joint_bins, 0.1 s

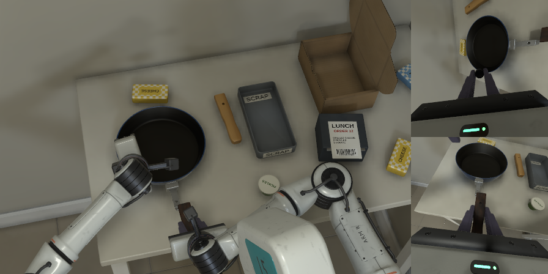R joints 97 -1 -93 107 -122 99 108, 451 71 67, 65 -2 -76, -3 -100 0, 30. L joints 100 41 -85 99 -114 74 154, 632 160 160, 66 -9 -74, -75 -8 -66, 25. Torso joints 267. Camera -166 231 1481, 51 -16 -85, -29 -96 1

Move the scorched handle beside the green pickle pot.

129 140 126 131 126 122 122 0 128 128 128 129 128 128 128 0 128
